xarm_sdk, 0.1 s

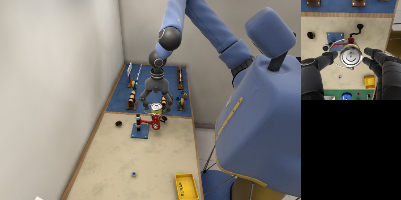R 494 30 185, -1 0 -100, -99 -14 1, 72, tips 0 -48 177, 15 46 178, -15 46 178. Camera 327 718 781, 22 -76 -61, -96 -28 0
arm.set_servo_cartesian([494.3, 30.0, 184.6, 179.7, 0.2, -82.1])
arm.set_gripper_position(400)
arm.move_thumb(0.0, -48.3, 176.7)
arm.move_index(15.2, 45.9, 178.1)
arm.move_middle(-15.2, 45.8, 178.1)

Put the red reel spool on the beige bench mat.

arm.set_servo_cartesian([493.7, 30.7, 184.6, 179.7, 0.2, -82.1])
arm.set_gripper_position(393)
arm.move_thumb(0.0, -47.4, 176.7)
arm.move_index(15.2, 44.9, 178.1)
arm.move_middle(-15.2, 44.8, 178.1)
